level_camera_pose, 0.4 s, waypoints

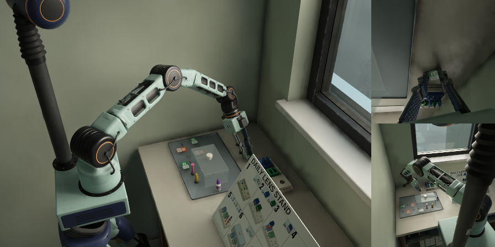R 227 1084 1299, 33 89 -31, 69 0 73, 28. Base. Camera 1110, -2 58 82, 100 4 0
R557771575533589469569500573028 B500500500

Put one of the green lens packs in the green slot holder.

R553759570534592481577485563020
